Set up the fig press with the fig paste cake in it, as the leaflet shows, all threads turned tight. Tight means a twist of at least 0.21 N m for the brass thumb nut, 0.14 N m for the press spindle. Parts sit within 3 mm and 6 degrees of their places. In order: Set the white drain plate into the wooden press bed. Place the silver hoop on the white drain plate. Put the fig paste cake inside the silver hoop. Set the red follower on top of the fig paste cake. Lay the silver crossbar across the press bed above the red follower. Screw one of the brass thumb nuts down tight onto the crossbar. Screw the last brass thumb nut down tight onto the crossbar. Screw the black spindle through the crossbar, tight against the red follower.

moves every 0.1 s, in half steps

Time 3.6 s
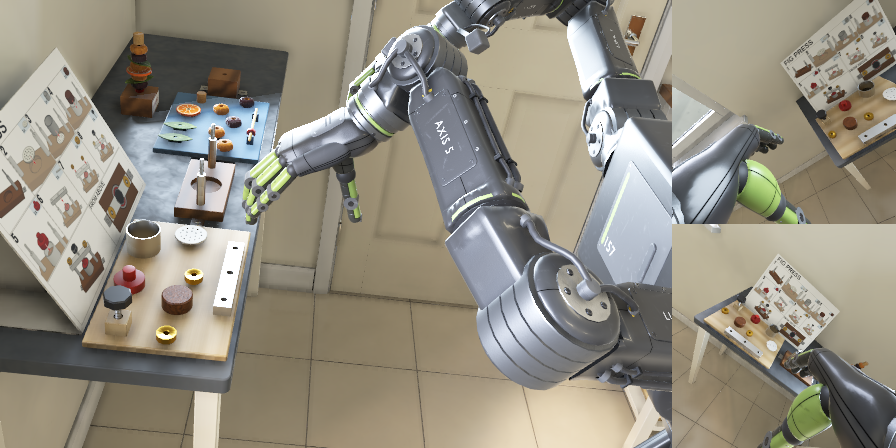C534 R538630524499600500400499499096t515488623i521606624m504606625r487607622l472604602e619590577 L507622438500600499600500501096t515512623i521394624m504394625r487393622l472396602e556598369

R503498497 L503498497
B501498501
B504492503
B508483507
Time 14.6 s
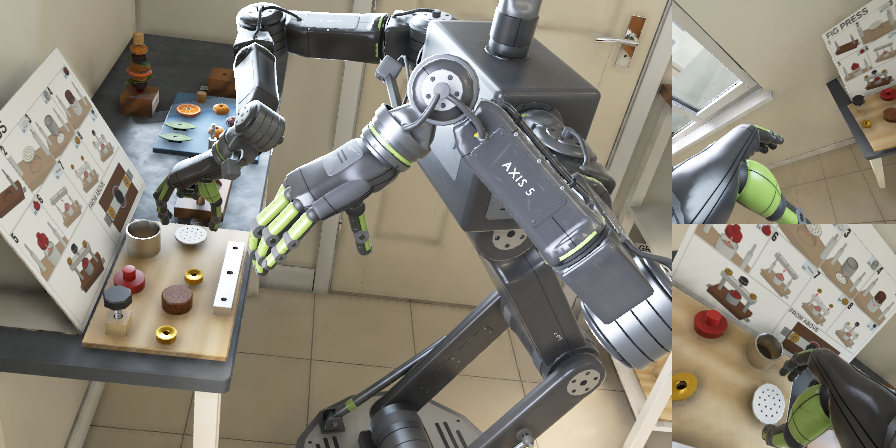C534 R461690524500600500401500516067t515506624i524588625m506589625r490540566l479539560e484629596 L509622419500600500597500525096t515512623i521394624m504394625r487393622l472396602e590614396

hold
hold
R502500502
R504504502
R506506499 L502498502
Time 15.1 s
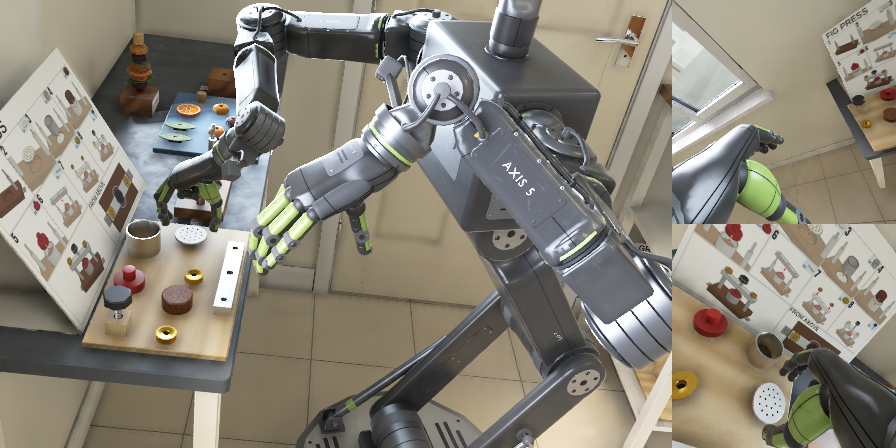C534 R461691524500600500401500516067t515506624i524588625m506589625r490540566l479539560e484630596 L509622419500600500597500525096t515512623i521394624m504394625r487393622l472396602e590614396

R504506500
R502506500
R502508502
R502510502
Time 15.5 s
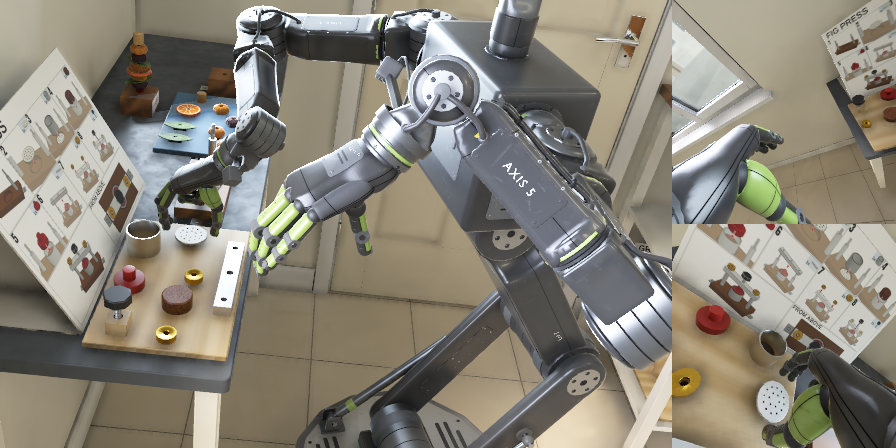C534 R461693524500600500401500516067t515506624i524588625m506589625r490540566l479539560e484631596 L509622419500600500597500525096t515512623i521394624m504394625r487393622l472396602e590614396

R502510502
R502508502498500500500
R502508502
R502508504
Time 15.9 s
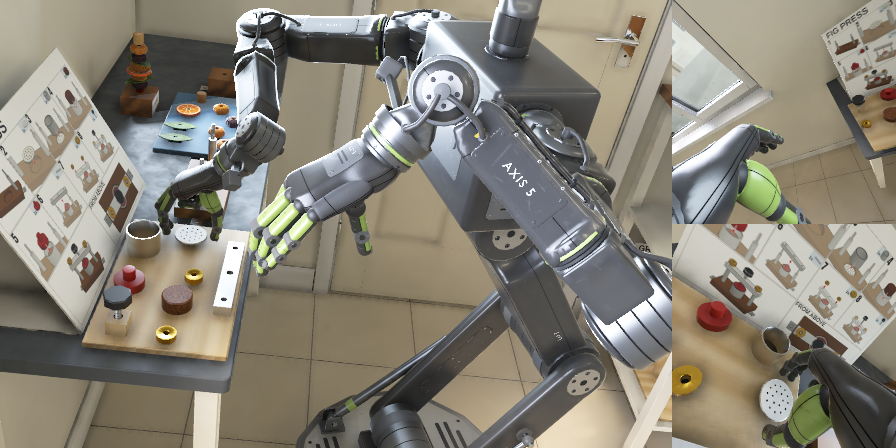C534 R461695524500600500401500516067t515506624i524588625m506589625r490540566l479539560e484632596 L509622419500600500597500525096t515512623i521394624m504394625r487393622l472396602e590614396

R500508502
R500506502
R502504502
R502504502
R502498502m501499500
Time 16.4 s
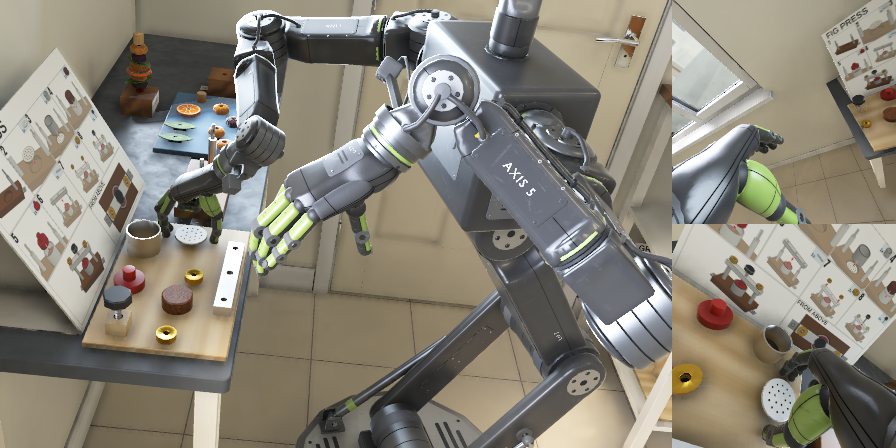C534 R461696524500600500401500516067t515506624i524588625m506588625r490540566l479539560e484633595 L509622419500600500597500525096t515512623i521394624m504394625r487393622l472396602e590614396

hold
hold
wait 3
R502496502
hold
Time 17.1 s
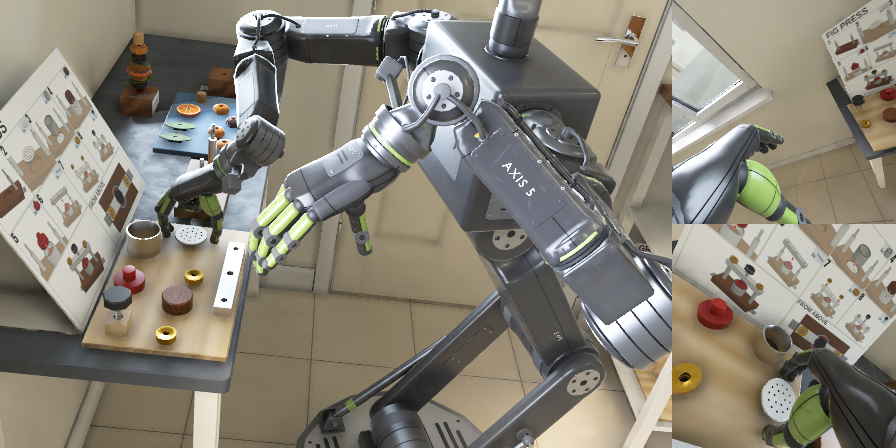C534 R462696524500600500401500516067t515506624i524588625m507588625r490540566l479539560e484633595 L509622419500600500597500525096t515512623i521394624m504394625r487393622l472396602e590614396

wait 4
R500498504
hold
R500498504
hold
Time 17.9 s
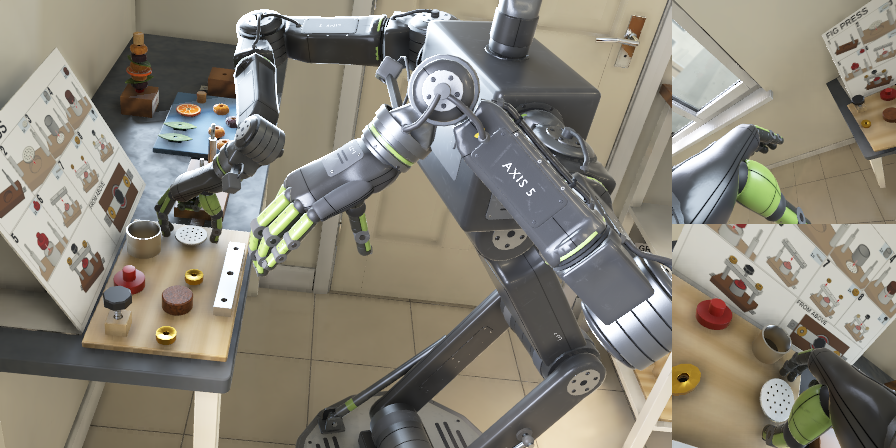C534 R461696524500600500401500516067t515506624i524588625m507587625r490540566l479539560e484633596 L509622419500600500597500525096t515512623i521394624m504394625r487393622l472396602e590614396

hold
Rt500505500i500495500m500495500
hold
Rt500505500i500495500m500495500
Rt500505500i500495500m500495500
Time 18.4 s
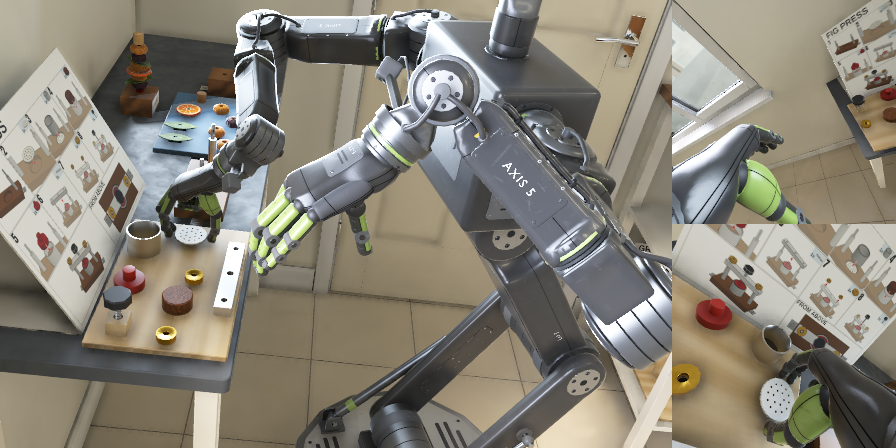C534 R461696524500600500401500516057t515511624i524582625m507582625r490540566l479539560e484633596 L509622419500600500597500525096t515512623i521394624m504394625r487393622l472396602e590614396

Ri500495500m500495500
Rt500504500i500495500m500495500
Rt500499500i499500500m500495500
Rt500501500i500499500m500499500
Rt500505500i500498500r500501499l500500499
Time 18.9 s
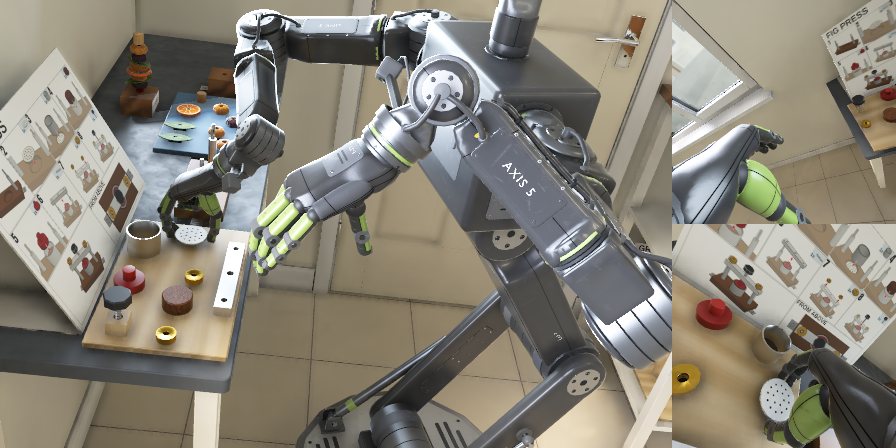C534 R461696524500600500401500516053t515511624i524580625m507578625r490540566l479539560e484633596 L509622419500600500597500525096t515512623i521394624m504394625r487393622l472396602e590614396

Rt500506500r500501498l500500498
Rm500499500r500500497l500500497
Ri499497500m500497500r500500497
Rl501501498
Rr500501498
hold
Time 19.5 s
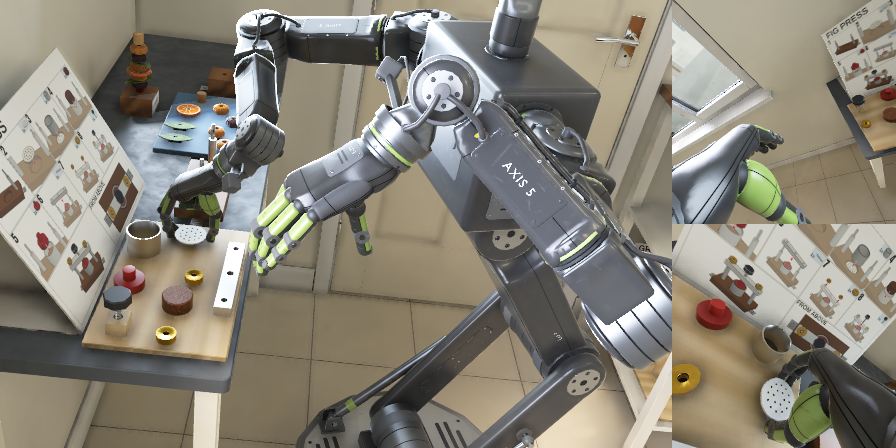C534 R461696524500600500401500516051t515512625i523579626m507578626r490541561l479540556e484633596 L509622419500600500597500525096t515512623i521394624m504394625r487393622l472396602e590614396

R502494504
R503472508
R501448514500498500500
R501428530500494500500
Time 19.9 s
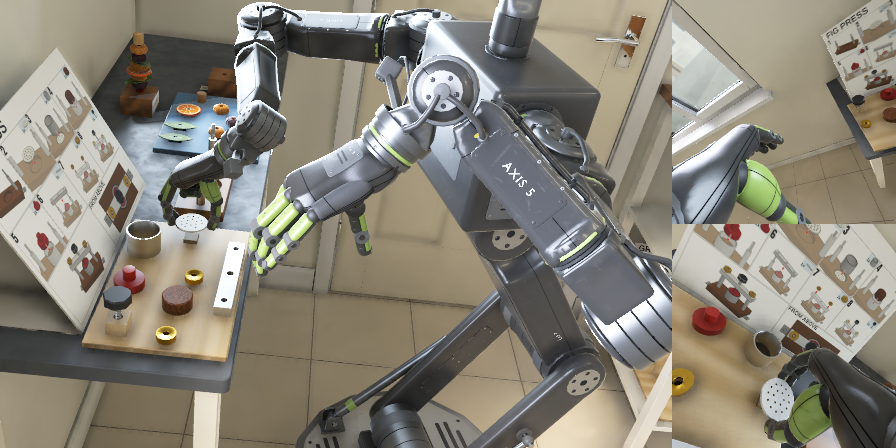C534 R461688526500600500401500515051t515512625i523579626m507578626r490541561l479540556e484630598 L509622418500600500597500525096t515512623i521394624m504394625r487393622l472396602e590614396

R502414546500490500500
R503410558500486500500
R504416566500484500500
R503438580502482500500
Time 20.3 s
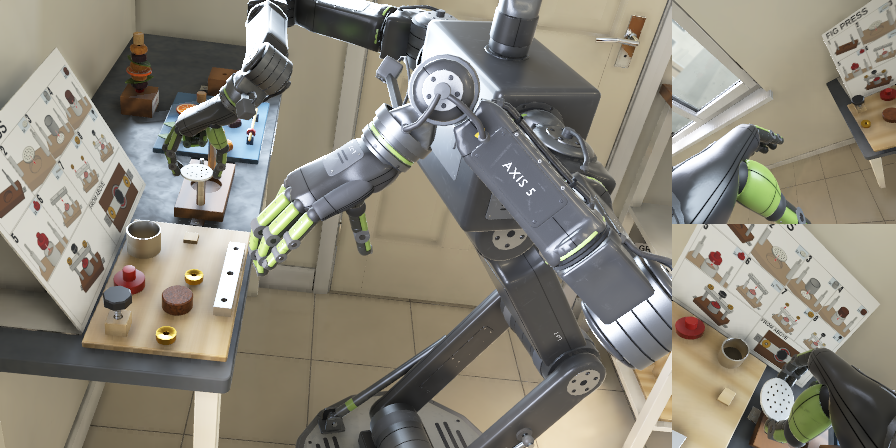C534 R461670539499600500400499504051t515512625i523579626m507578626r490541561l479540556e488619613 L509622419500600500597500525096t515512623i521394624m504394625r487393622l472396602e590614396

R504462590502480500500
R504486588500480498500
R503506580500480498500
R502538566500484500500
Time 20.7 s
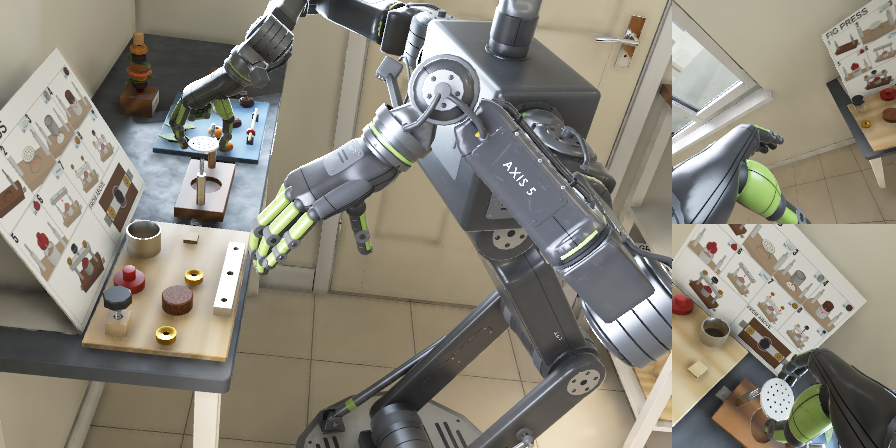C534 R461668556500600500401500490051t515512625i523579626m507578626r490541561l479540556e502618634 L509622419500600500597500525096t515512623i521394624m504394625r487393622l472396602e590614396

R503568552500488500500
R502586540500490500500
R503588530500492500500
R504572520
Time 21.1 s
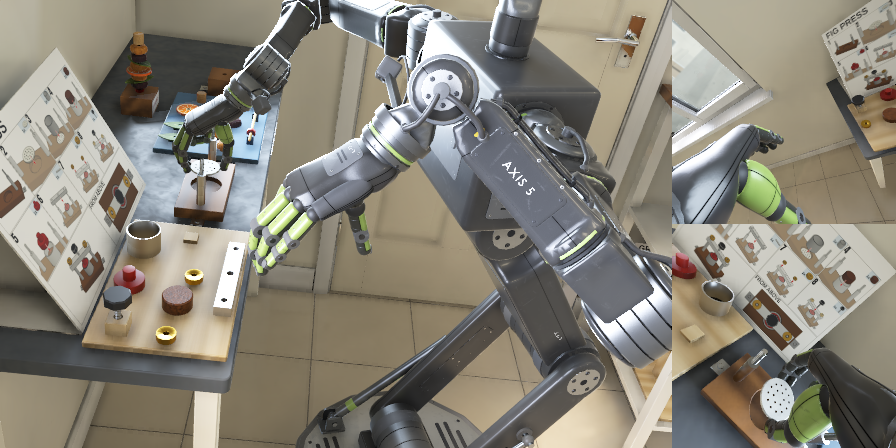C534 R461687566500600501402500482051t515512625i523579626m507578626r490541561l479540556e510624642 L509622419500600500597500525096t515512623i521394624m504394625r487393622l472396602e590614396

R503552512498498500500
R503526506
hold
hold
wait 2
